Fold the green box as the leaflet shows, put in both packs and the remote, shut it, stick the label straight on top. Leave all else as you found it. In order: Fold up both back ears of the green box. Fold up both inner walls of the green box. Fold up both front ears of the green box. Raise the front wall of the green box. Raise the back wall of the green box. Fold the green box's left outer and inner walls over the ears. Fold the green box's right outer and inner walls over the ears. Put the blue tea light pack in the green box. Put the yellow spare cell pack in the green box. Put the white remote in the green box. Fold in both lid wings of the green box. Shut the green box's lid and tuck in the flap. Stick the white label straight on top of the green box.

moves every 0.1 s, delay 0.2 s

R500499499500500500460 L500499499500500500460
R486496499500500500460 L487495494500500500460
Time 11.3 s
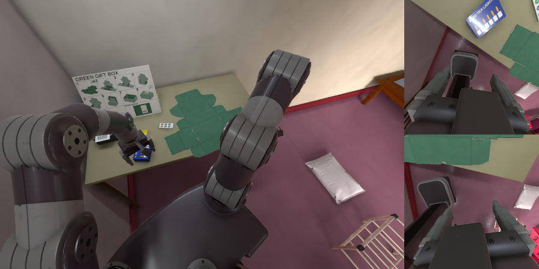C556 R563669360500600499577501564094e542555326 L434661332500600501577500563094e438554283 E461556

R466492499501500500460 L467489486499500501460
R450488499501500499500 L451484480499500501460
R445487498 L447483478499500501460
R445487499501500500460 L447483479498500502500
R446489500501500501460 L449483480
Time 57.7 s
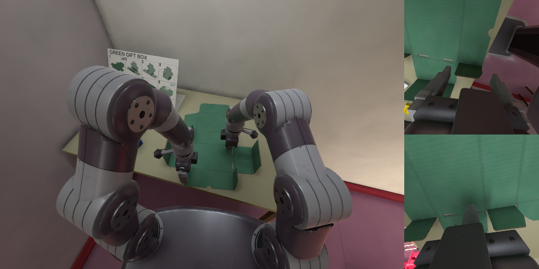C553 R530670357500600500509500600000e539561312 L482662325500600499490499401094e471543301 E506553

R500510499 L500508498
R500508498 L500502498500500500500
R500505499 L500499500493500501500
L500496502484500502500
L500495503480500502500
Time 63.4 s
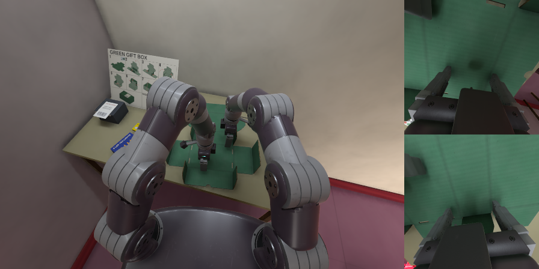C553 R532671375500600500510500599094e540571322 L502674346500600500490500401092e484557316 E506553

R492497453 L497478481503502503500
R491498450 L495475464504501504500
R492502455 L494483453505501506500
R494506466 L494493452505501507500
R497509482 L496504463506501506500
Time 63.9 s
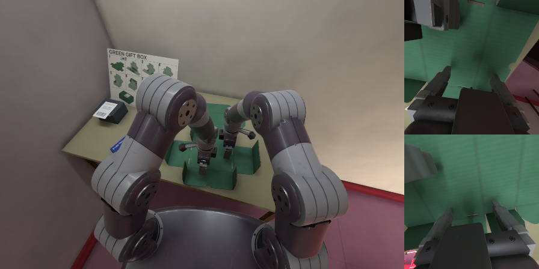C553 R528671355500600501512499599094e538560310 L500666334494600505487504401094e484548304 E506553

R499510494 L497512477506500504500
R500511499 L499516490505500502500
R500510499 L500515497503501500500
R500507499 L500509499
hold
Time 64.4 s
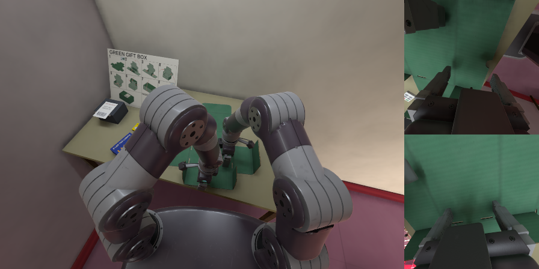C553 R527675350500600500512500599094e537562311 L499671323488598515486513402094e488550297 E506553

L500500500500500500500
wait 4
L500500501
L499500502
hold
L500500501
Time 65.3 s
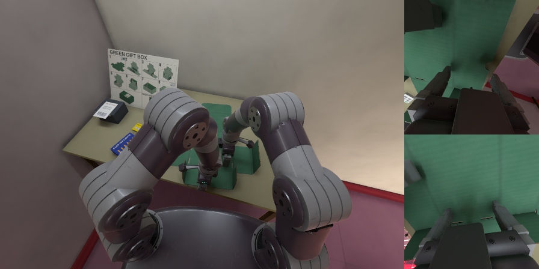C553 R528675351500600499512501599094e537562311 L499672324488598515485513402094e488551298 E506553

hold
L500500500
L500500503
L500500508
L500500510
L500500508
L501496506
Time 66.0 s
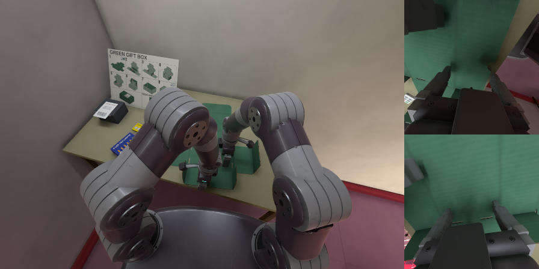C553 R528675351500600499512501599094e537562311 L499672326488598515485513402094e488552300 E506553

L502489508501500498500
L502484510501500497500
L503482513501500497500
L504481515501500497500
L505481517502499496500
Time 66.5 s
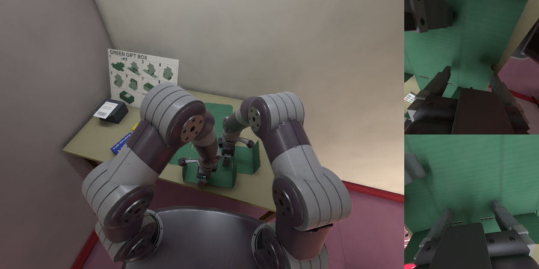C553 R528675351500600499512501599093e537562311 L499668329490598514485512402094e486548300 E506553

L505484515503499496500
L504491511
hold
hold
hold
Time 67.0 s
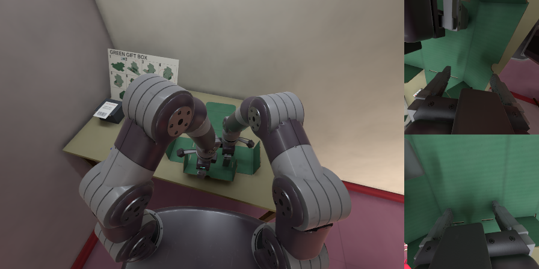C553 R528675351500600500512500599093e537562311 L499662333493599514486513402094e482545299 E506553

L503493509502503499500
L504487514502506499500
L504485518503505498500
L503486521504502497500
L504489525505501495500
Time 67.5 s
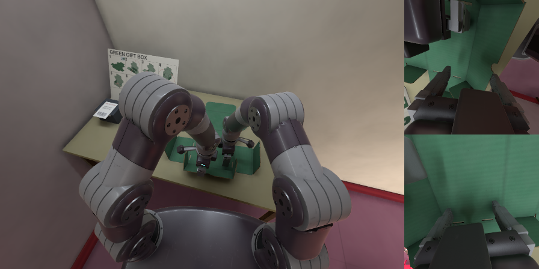C553 R528675351500600500512500599093e537562311 L500658336494599515480514403094e480543298 E506553

L504494527505500495500
L503502528506500494500
L502509528507500495500
L501509519506500497500
R500507497 L500501508
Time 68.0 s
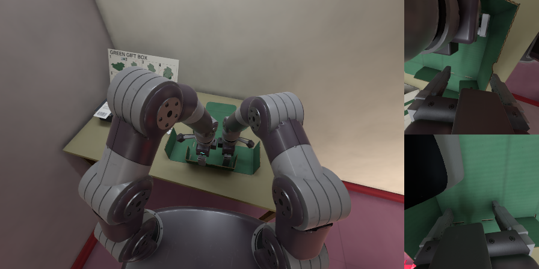C553 R528675351500600500512500599092e537562311 L502655347503598519480519404094e478544302 E506553

hold
hold
L500499501
hold
hold
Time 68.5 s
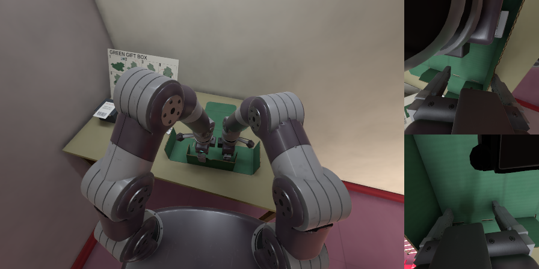C553 R527675351500600500512500599092e537562311 L502656350505597522481523405094e478544303 E506553

L499515503498500500500
L498531505494501501500
L498540504489501503500
L499538502486501503500
L500532501486500502500
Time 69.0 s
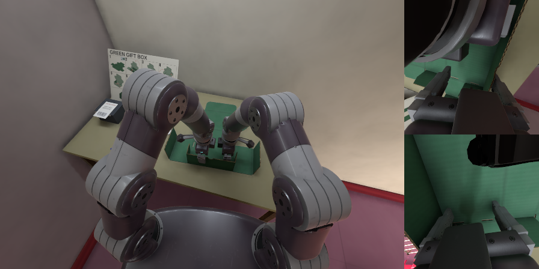C553 R528675351500600500512500599093e537562311 L502664350504599516480516403094e481551311 E506553

R501505499 L500524501489500502500
R506496509500504500500 L500514501494500501500
R511486523500506500500
R513486540501505500500
R512494547
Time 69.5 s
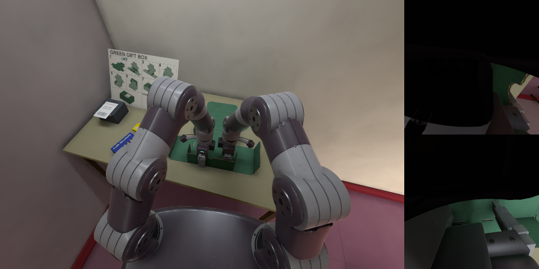C552 R529674354500600499516501599094e538562313 L502674351500600498479498402094e484559320 E506553

R511500550
R510501547
R507501531
hold
hold
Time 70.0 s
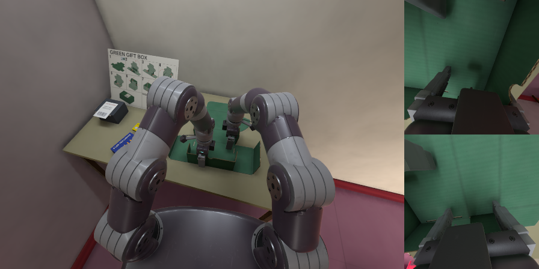C553 R535671376500600499518501598094e541572323 L501674351501600499479499402094e483559319 E506553

hold
hold
hold
R515500501500501500500
R527500501500503500493
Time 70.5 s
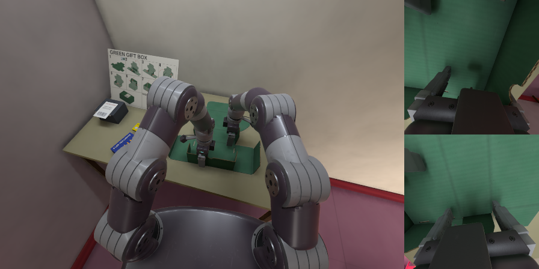C553 R535671377500600500518500598094e541572323 L502674351501600500479500402094e483559319 E506553

R524501501
R510501501
R502500501
hold
R500500501500500500481
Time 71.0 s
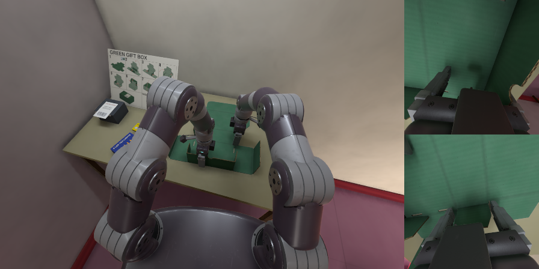C553 R543671377500600500521500598087e546571323 L501674351501600500479500402094e483559319 E506553

hold
hold
hold
R499499498503500499500
R499497497510500496504
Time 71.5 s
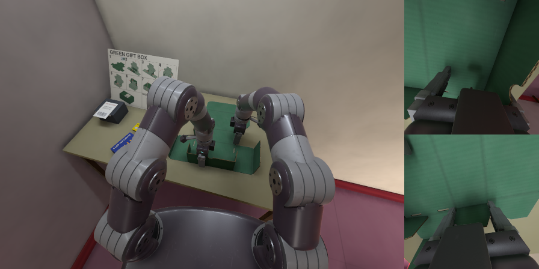C553 R543671377500600501521499598075e546571323 L501674351501600500479500402094e483559319 E506553

R499495496515500493500
R499494495516501492500
R498493494517501493500
R497493494517500493500
R496494493516500494500
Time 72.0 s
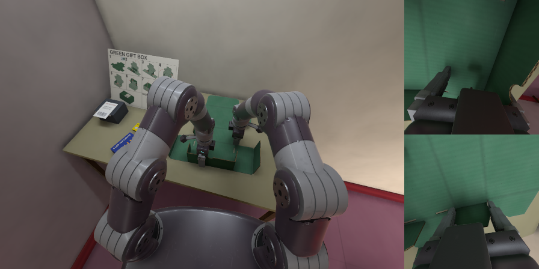C553 R543669376512595528521470593075e542563313 L502674351501600500479500402094e484559319 E506553

R495494492517500494500
R495494491516500495500
R495494489512499497500
R496496490507499499500
hold
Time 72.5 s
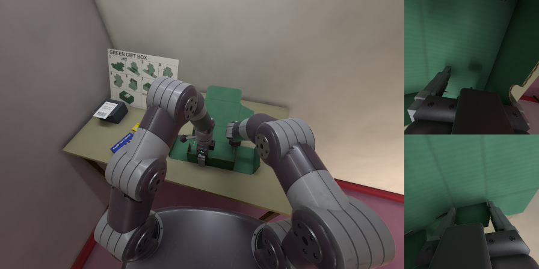C553 R542666373523581555518441579075e539569295 L501674351501600500479500402094e483559319 E506553

R498501497
hold
hold
hold
R497497492492499503511
R497493486484499506500
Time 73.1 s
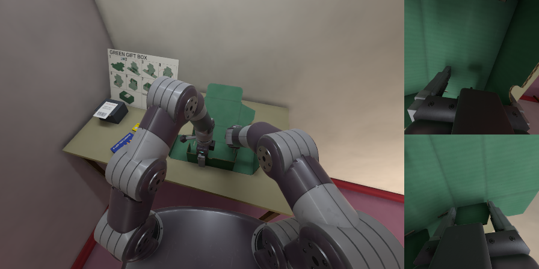C553 R542665372523579557517439577075e540570292 L501674351501600500479500402094e483559319 E506553

R497490484480499507500
R499493484480500506500
R498493484480500506500
R498493483479500507500
R497493483479500507500
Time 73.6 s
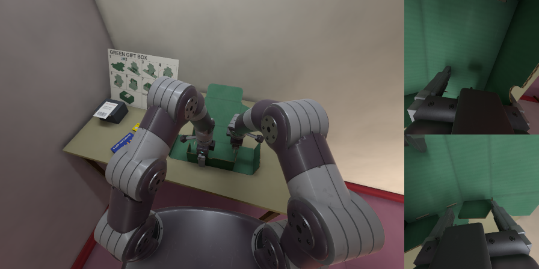C553 R541660366515593534521463591087e541553303 L502674351501600500479501402094e484559319 E506553

R497494482480500507500
R496495479483499508500
R495497476487499508500
R495502474492500505500
R495506476
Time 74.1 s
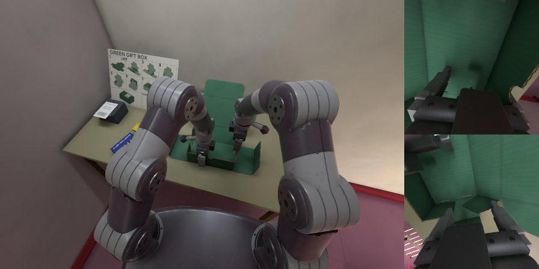C553 R539655358503600506522494597087e544549305 L502674352501600500479501402094e484559319 E506553

R497508480
R498508487
R499507492497500500500
R499507493
hold
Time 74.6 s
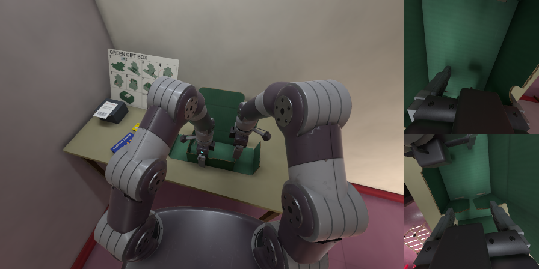C553 R538655349500600502522498597084e543547301 L502674351501600501479501402094e483559319 E506553

hold
hold
hold
hold
R500508495498500500489
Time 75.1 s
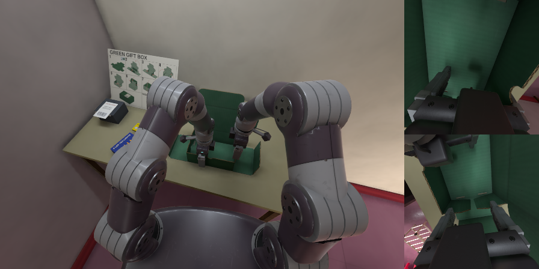C553 R538655349500600501522499597084e543547301 L502674351501600501479501402094e483559319 E506553

R499509494 L499504496
L497486490
R500508498 L495466484496498501500
L494458489498492501500
L493466497498485501500
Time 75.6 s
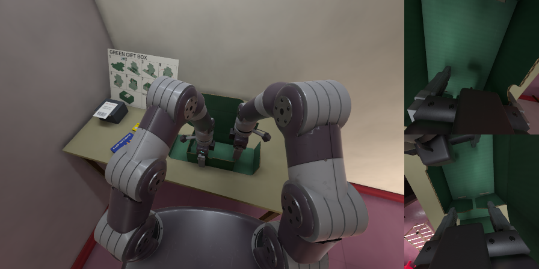C553 R537656347500600499522501598072e543547300 L501671349500600498479498402094e482554314 E506553

L492473503498481501500
L492475504499480500500
L491476505500480500500
L490479505500481501500
L486485507500481501500
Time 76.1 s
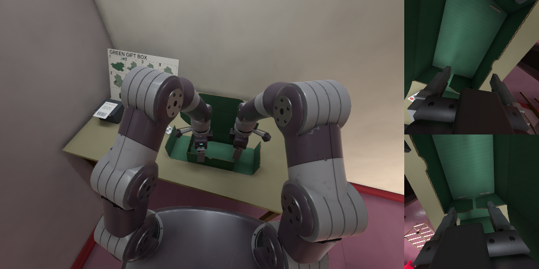C553 R537656347500600499522501598073e543547301 L497655349501600497508497400094e475546308 E506553

L482492510500481501500
L479497512500480501500
L478500512500481501476
L477500512501481501500
L477500512501481501500
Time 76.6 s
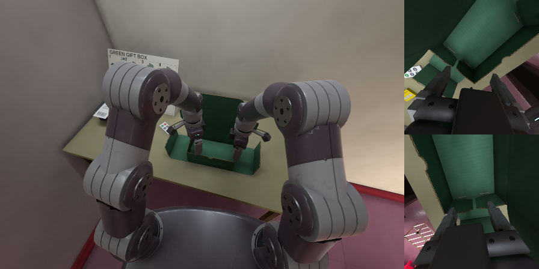C553 R537656347500600499522501598073e543547301 L488649354501600497542497409094e470545309 E506553

L477500512501481500500
L477500512500480500500
L477500513500480501500
L477500513501481501500
L477500512501481501500
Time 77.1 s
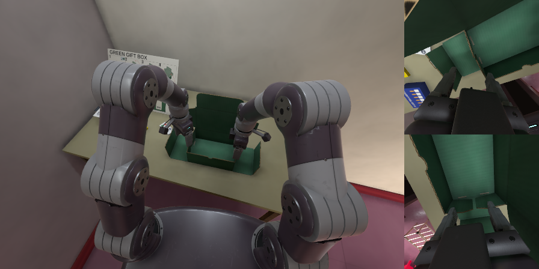C553 R537656347500600499522501598073e543547301 L476649360501600498571498429070e464546312 E506553

L478501512501481501500
L483508510501481502500
L488516506501481503464
L495526502502481504500
L500531500502482504500
